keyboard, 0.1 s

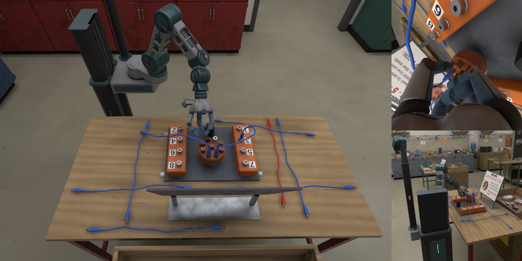R 29 828 645, 3 71 -70, 98 13 17, 25, tips 0 -26 158, -15 0 130, 0 18 158, 23 0 97. Base. Camera 990, 0 78 62, 100 0 0

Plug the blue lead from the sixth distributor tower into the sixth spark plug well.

> a19 f4 w9 i4 q2 j3
